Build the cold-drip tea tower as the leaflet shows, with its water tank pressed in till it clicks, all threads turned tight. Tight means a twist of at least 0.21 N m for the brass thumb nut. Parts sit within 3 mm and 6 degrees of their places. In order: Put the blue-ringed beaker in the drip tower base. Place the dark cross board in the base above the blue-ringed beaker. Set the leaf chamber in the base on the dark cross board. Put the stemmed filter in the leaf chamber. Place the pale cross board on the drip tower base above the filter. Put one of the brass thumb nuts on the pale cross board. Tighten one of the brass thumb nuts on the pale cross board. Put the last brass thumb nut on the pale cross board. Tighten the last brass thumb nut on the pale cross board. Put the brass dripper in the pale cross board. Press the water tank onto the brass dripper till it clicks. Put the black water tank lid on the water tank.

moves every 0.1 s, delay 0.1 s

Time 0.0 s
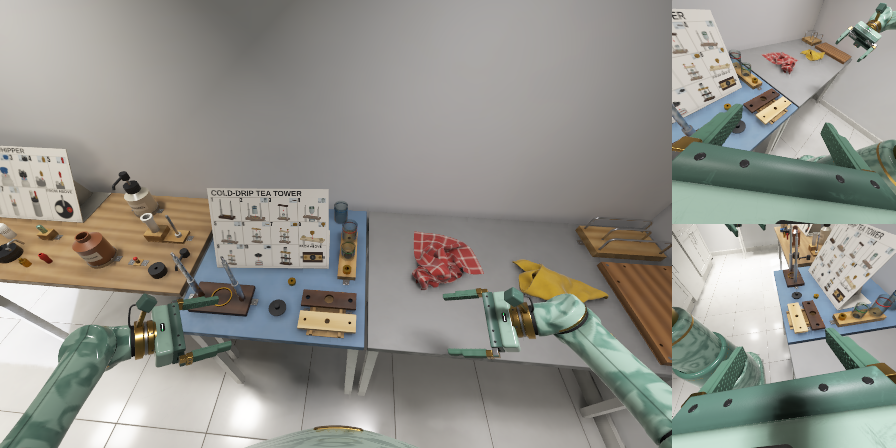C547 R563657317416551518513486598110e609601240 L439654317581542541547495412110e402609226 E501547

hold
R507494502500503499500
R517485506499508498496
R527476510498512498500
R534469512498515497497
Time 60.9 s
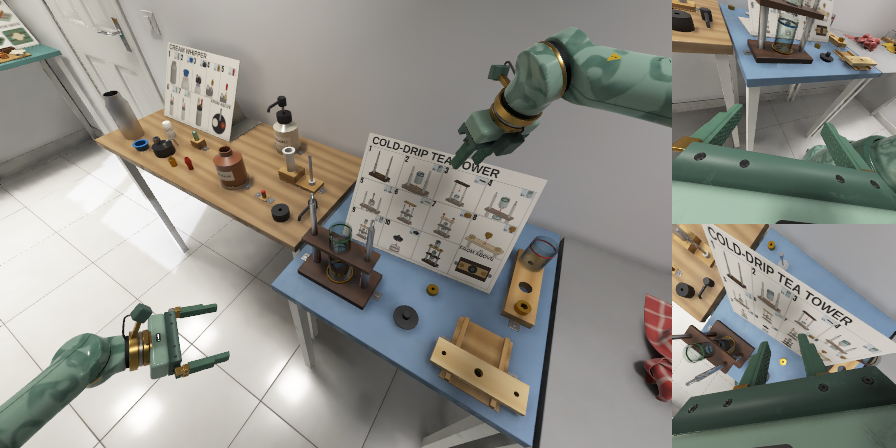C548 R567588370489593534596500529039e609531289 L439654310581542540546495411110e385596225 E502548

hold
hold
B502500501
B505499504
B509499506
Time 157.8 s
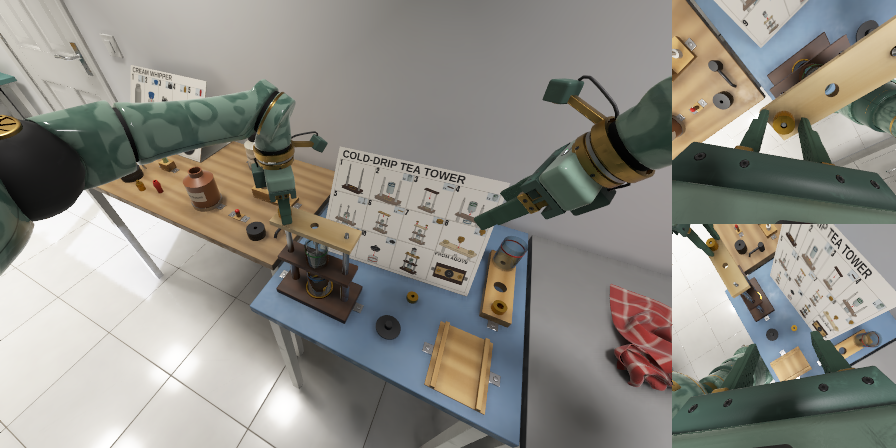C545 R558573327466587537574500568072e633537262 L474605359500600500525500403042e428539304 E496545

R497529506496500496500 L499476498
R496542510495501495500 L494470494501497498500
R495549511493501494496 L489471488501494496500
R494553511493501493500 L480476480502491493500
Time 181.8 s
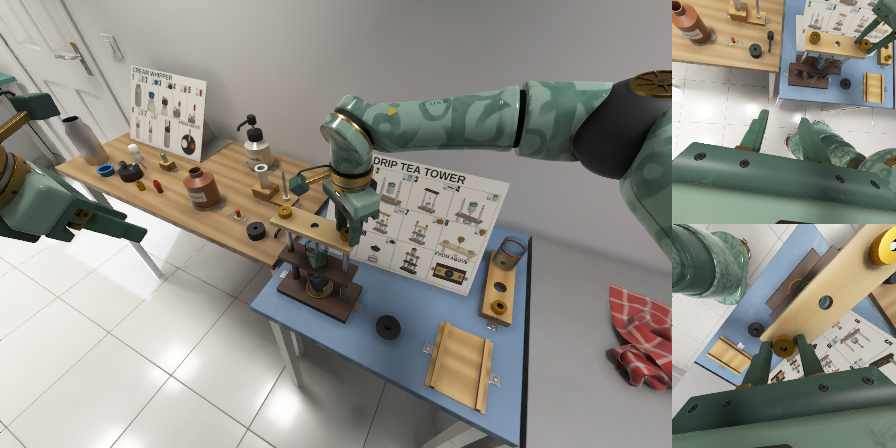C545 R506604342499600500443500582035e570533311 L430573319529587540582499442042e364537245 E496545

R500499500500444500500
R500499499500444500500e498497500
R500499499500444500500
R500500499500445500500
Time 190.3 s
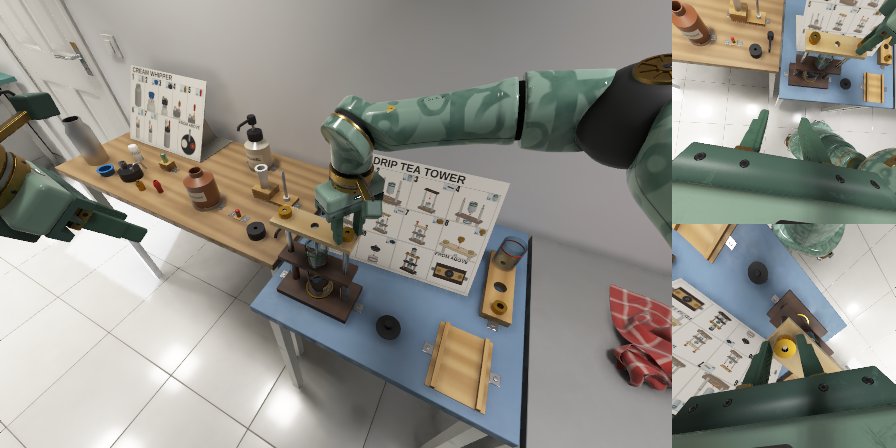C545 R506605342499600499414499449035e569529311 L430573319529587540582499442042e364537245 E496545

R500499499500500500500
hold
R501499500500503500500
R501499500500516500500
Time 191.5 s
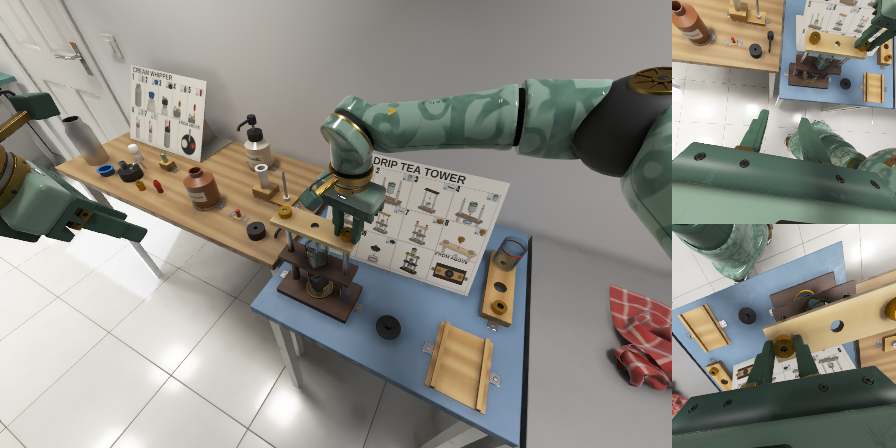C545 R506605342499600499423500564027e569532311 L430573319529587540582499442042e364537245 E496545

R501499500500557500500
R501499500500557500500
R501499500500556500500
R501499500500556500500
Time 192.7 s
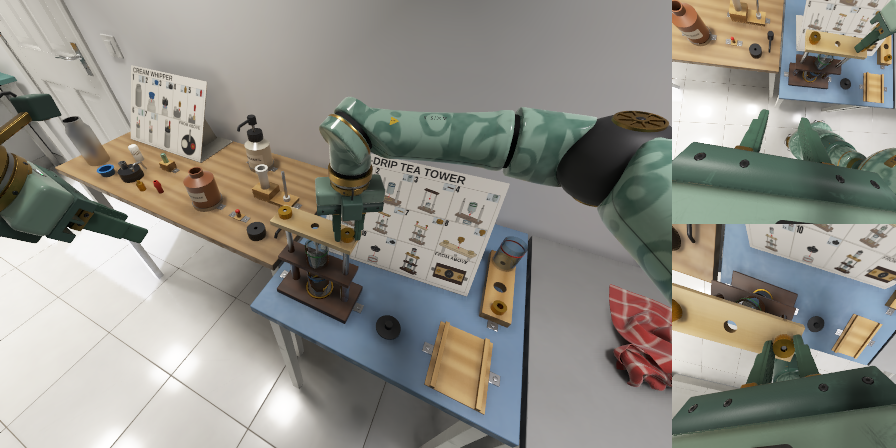C545 R506605342500600499600500497027e571542311 L430573319529587540582499442042e364537245 E496545

R501498501500556500500
R501498501500557500500
R501498501500556500500
R501498501500556500500
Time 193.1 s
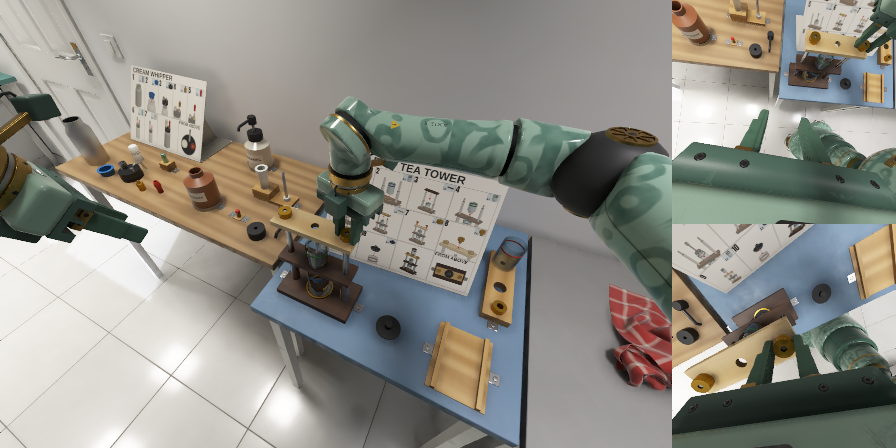C545 R506605342500600499566499425027e571546311 L430573319529587540582499442042e364537245 E496545

R501498501500556500500
R501498501500556500500
R501498501500555500500
R501498501500550500500
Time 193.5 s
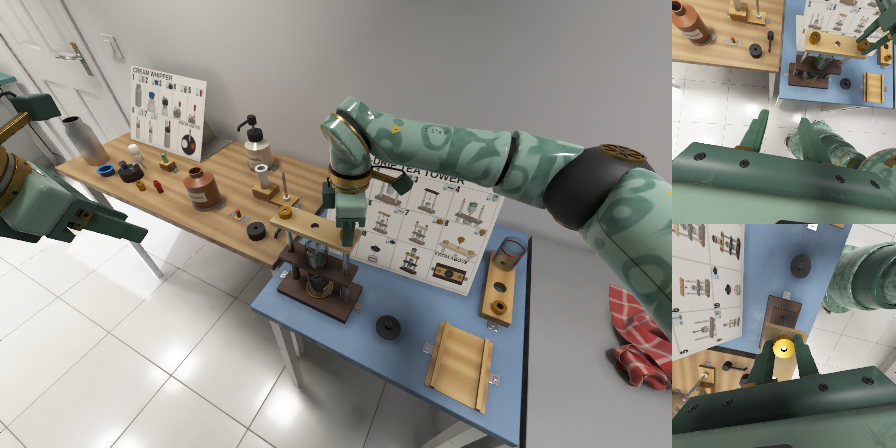C545 R506605342500600499490499401027e571551311 L430573319529587540582499442042e364537245 E496545

R501498501500541500500
R501498501500524500500
hold
hold
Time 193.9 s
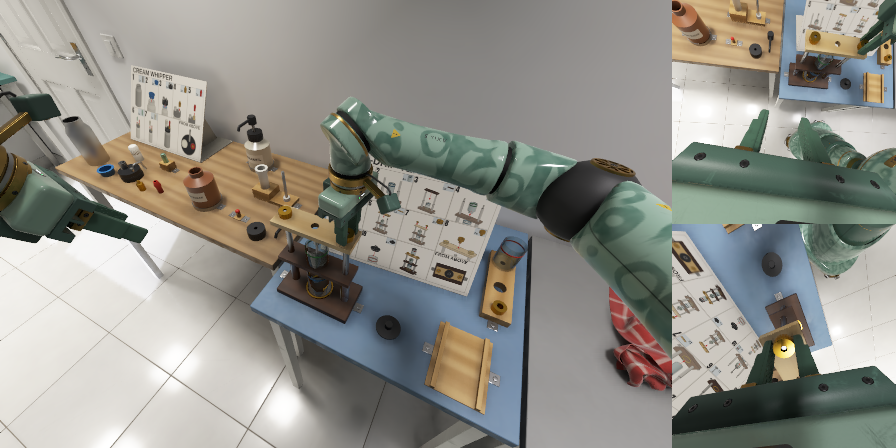C545 R506605342500600499437499422027e571554310 L430573319529587540582499442042e364537245 E496545

hold
R501499501500500500510
R501499501500497500508
R500500499500484500500
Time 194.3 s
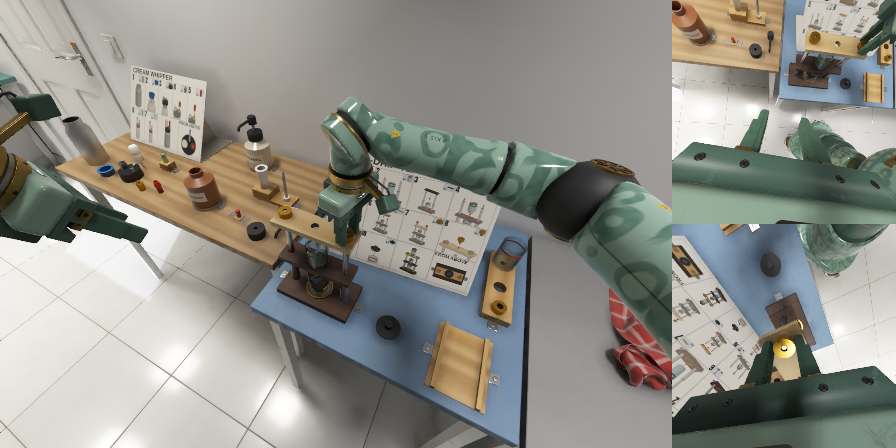C545 R506605342500600499436499423030e571554310 L430573319529587540582499442042e364537245 E496545

R500500499500468500500
R500499499500455500500
R500499500500448500500
R500500499500446500500e501492501
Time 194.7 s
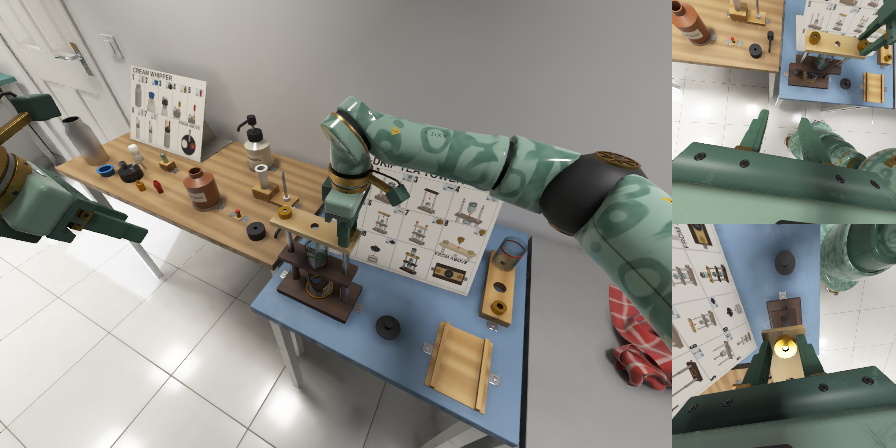C545 R506605343500600499472499404035e571551311 L430573319529587540582499442042e364537245 E496545

R500499499500445500500
R500499499501445500500
R500499500501445500500
R500500500500445500500
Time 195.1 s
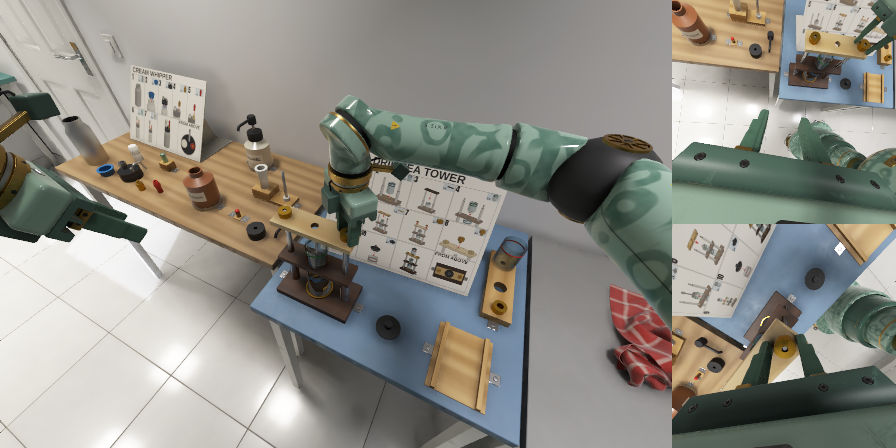C545 R506605342500600499549499413035e571547311 L430573319529587540582499442042e364537245 E496546

R500499500500445500500
R500499499500445500500
R501500499500444500500
R500499500500444500500
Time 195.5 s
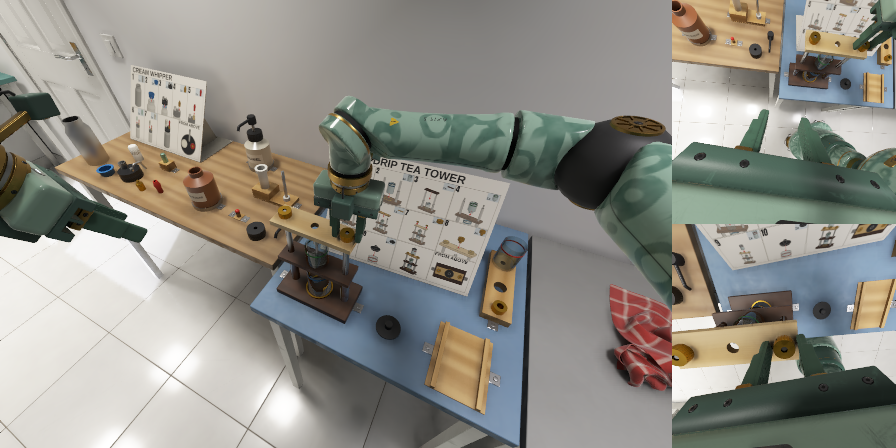C545 R506605343500600500594500466035e571542311 L430573319529587540582499442042e364537245 E496545

R500499500500445500500
R500499499500445500500
R500500499500445501500
R500499500500445501500
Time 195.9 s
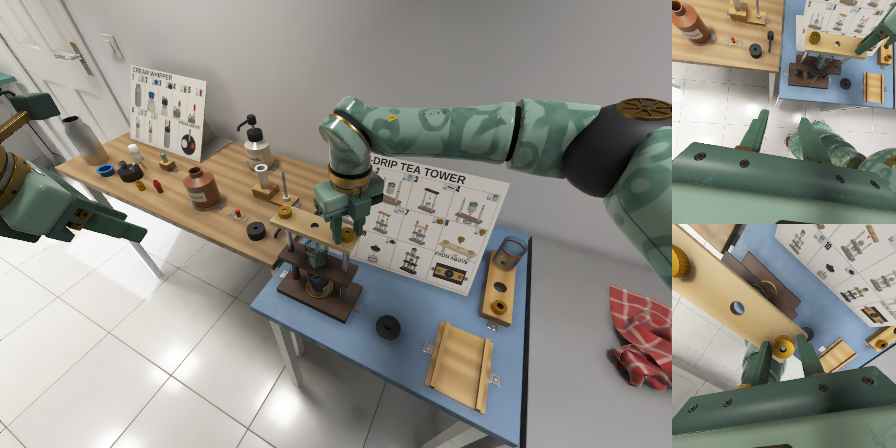C545 R506605343500600500584500554035e570538311 L430573319529587540582499442042e364537245 E496545

R501500500501445500500
R500499500501444500500
R500499499500445500500
R500499500500445500500
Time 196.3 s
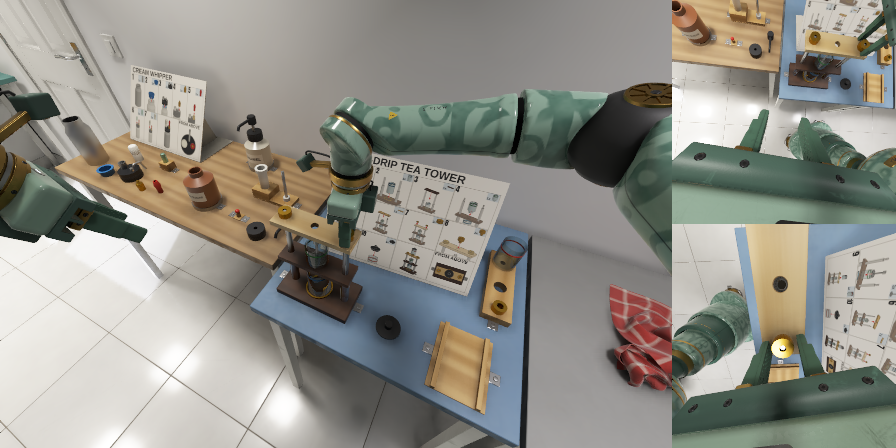C545 R506605343500600500519500598035e570535311 L430573319529587540582499442042e363537245 E496545

R500500499500445500500
R500500499500445500500
R500499500500445500500
R501499500500445500500
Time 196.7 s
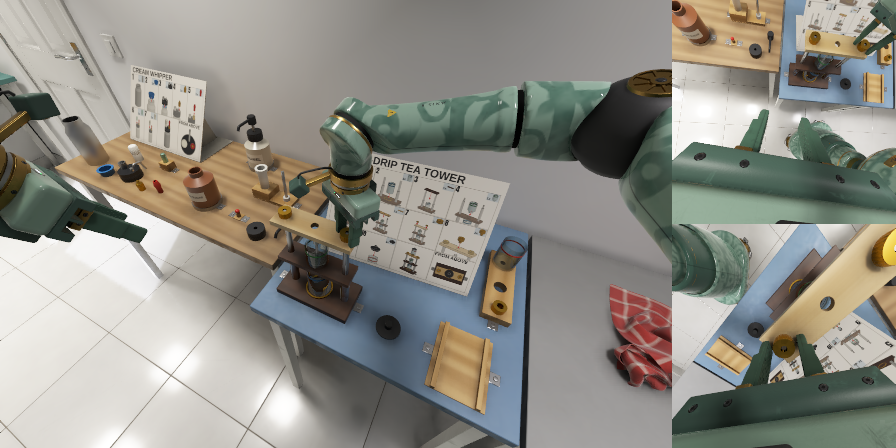C545 R506605342499600500442500581035e569532311 L430573319529587540582499442042e363537245 E496545

R501500499500446500500
R500500499500451500500
R500499500500460500500
R500499500500476500500
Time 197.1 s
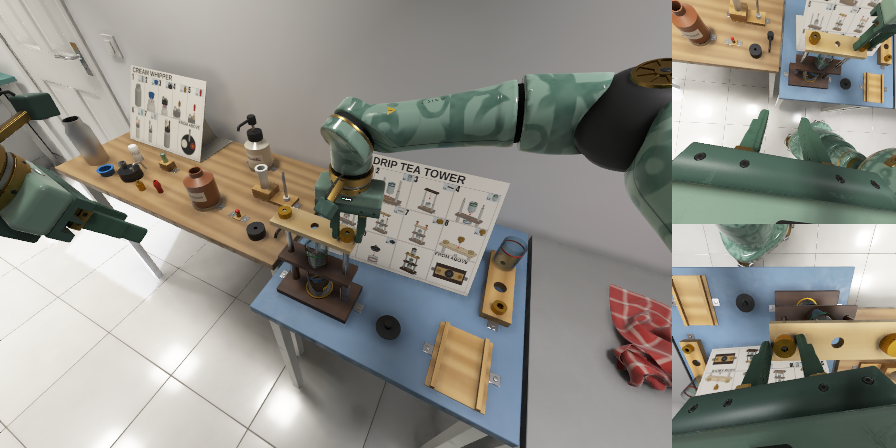C545 R506605342499600499402499518035e568530311 L430573319529587540582499442042e363537245 E496545

hold
hold
R500500499500501500488
hold
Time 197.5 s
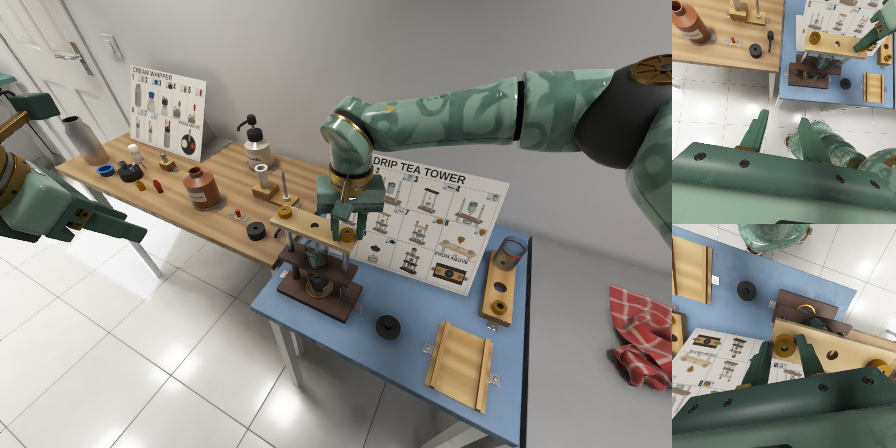C545 R506605343499600499400499496035e568529311 L430573319529587540582499442042e363537245 E496545

hold
hold
R501499500500502500495
R501499500500515500500e503504500
R501499500500531500500
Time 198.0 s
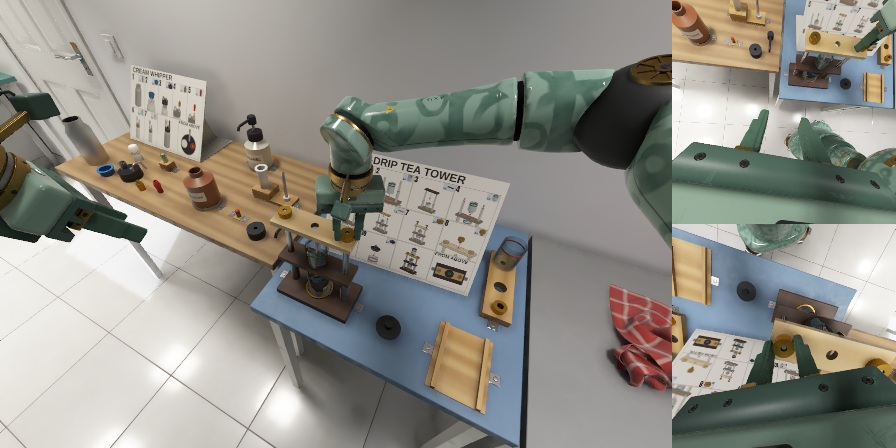C545 R506605343499600499400499498027e568530311 L430573319529587540582499442042e364537245 E496545

R501499500500544500500
R501499500500550500500
R501499500500553500500
R501499500500554500500
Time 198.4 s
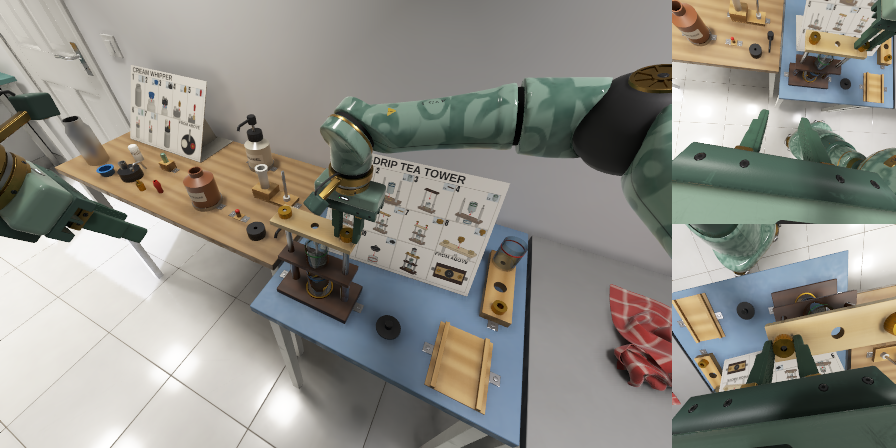C545 R506605343499600500415500553027e569532311 L430573319529587540582499442042e364537245 E496545

R500499500500554500500
R500499500500554500500
R500499500500555500500
R500499500500554500500
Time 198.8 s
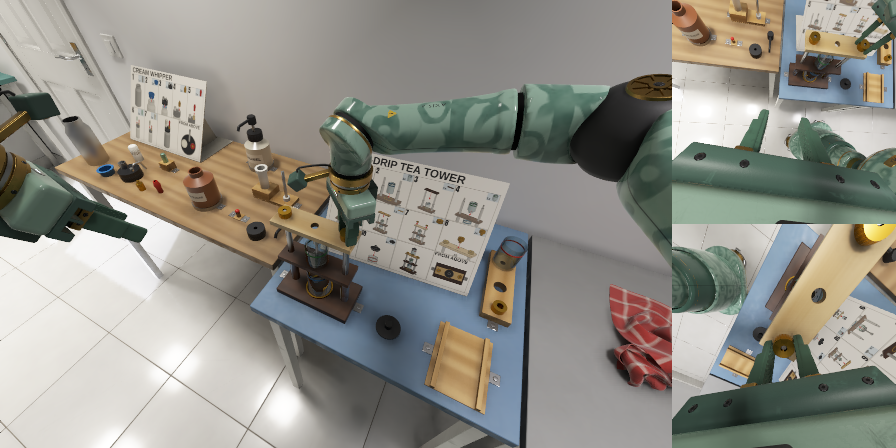C545 R506605342500600500478500597027e569534311 L430573319529587540582499442042e363537245 E496545

R500499500500554500500
R500499500500554501500
R500499501500554501500
R500499501500554500500e502511500
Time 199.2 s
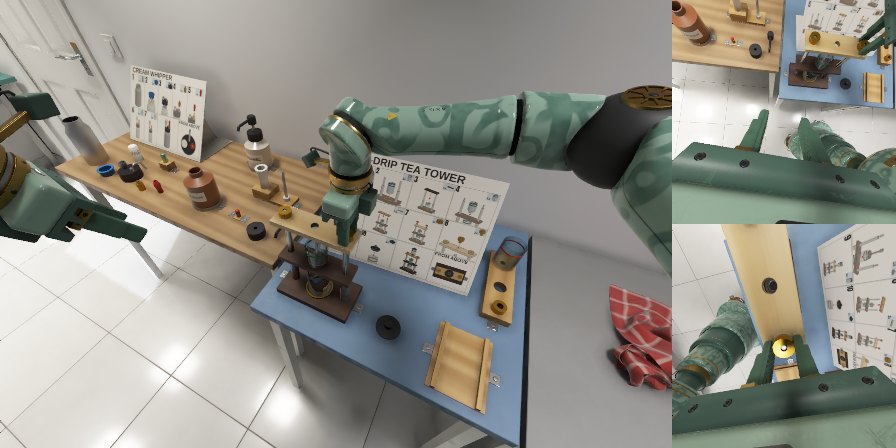C545 R506605342500600500554500584027e570536311 L430573319529587540582499442042e364537245 E496545

R500499501500555500500
R500499501500555500500
R501499501500554500500
R501499501500553501500
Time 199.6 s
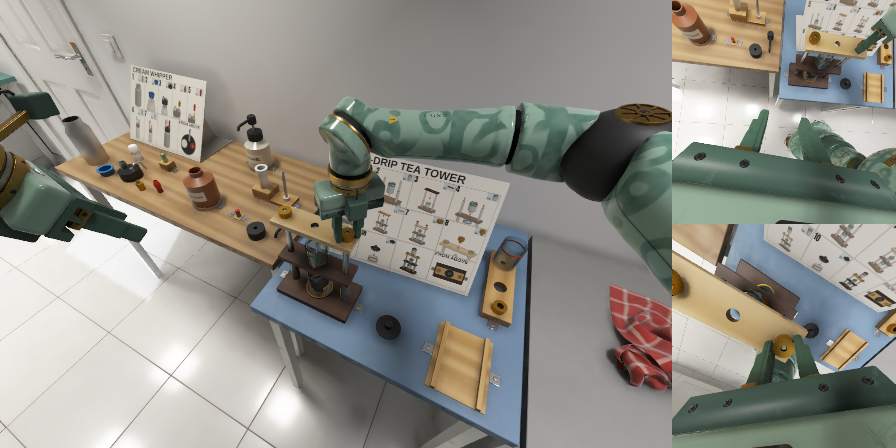C545 R506605342500600500598500520027e571540311 L430572319529587540582499442042e364537245 E496545

R501499501500548501500
R501499501500539500500
R501499501500523500500
hold
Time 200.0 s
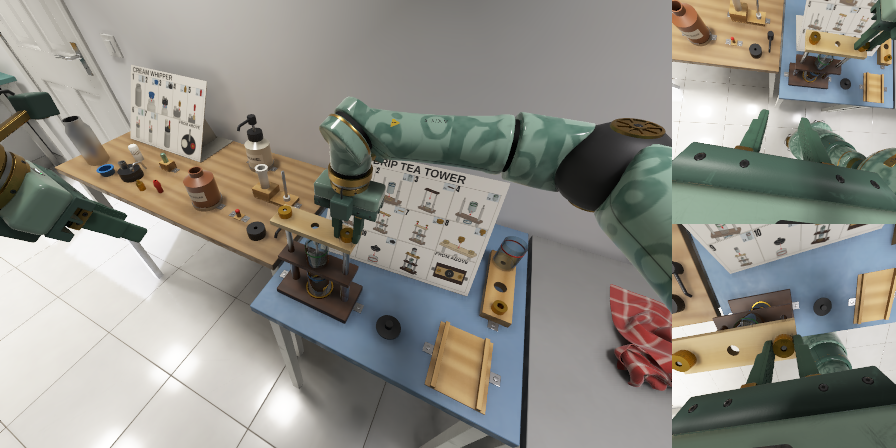C545 R506605342500600499588500453027e571544311 L430572319529587540582499442042e364537245 E496545

hold
R501499501500500500500
R501499501500501500490
R501499501500507500500
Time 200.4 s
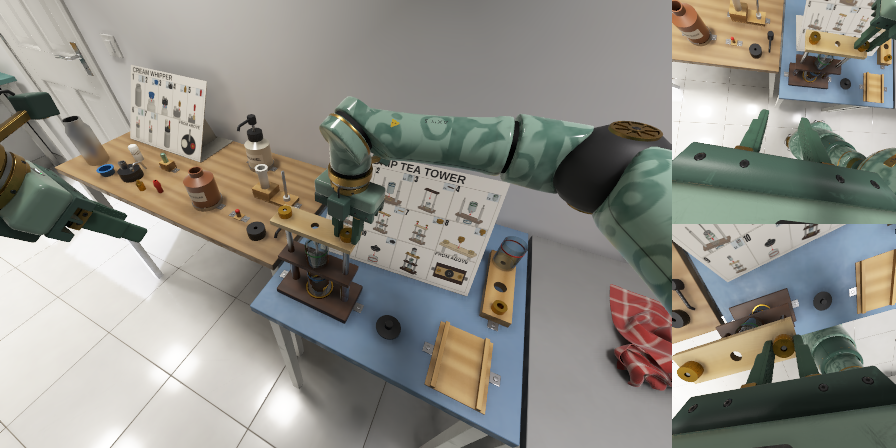C545 R506605342500600499584500446027e571544311 L430572319529587540582499442042e364537245 E496545

R501499501500513500500
R501499501500517500500
R501498501500518500500
R501498501500517500500
